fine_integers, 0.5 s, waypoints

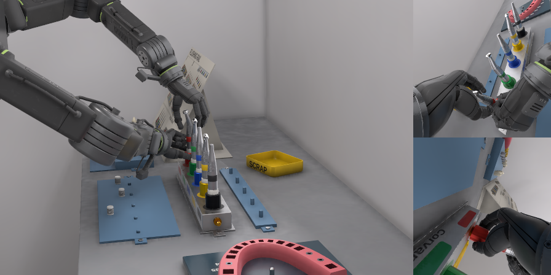R 542 164 57, 90 11 -41, -12 99 0, 22, tips 12 23 104, 20 59 105, 5 56 106, -8 33 49, -18 34 44. L 536 164 134, -1 2 -100, -81 59 2, 29, tips 13 -18 104, 17 -60 105, 3 -60 105, -11 -60 103, -24 -61 92. Base. Camera 329 -1433 514, 15 96 -25, 99 -16 -3
54234,16427,5692,-1179,19937,796,2208,1229,2254,10402,1972,5892,10544,503,5553,10576,-782,3347,4883,-1786,3382,4405,53595,16432,13437,14169,-27976,-345,2909,1299,-1844,10431,1736,-6032,10537,330,-5994,10489,-1072,-6048,10253,-2363,-6127,9166,0,0,0

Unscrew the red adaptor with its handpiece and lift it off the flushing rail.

54117,16505,5702,-3413,19757,2207,722,1488,4219,9801,1879,4936,10323,479,4503,10145,-862,3533,4714,-1764,3390,4387,53880,16509,13632,2017,-31402,18,1350,1306,-2579,10432,1734,-5054,10541,332,-5212,10491,-1073,-4887,10256,-2300,-5131,9167,0,9,1
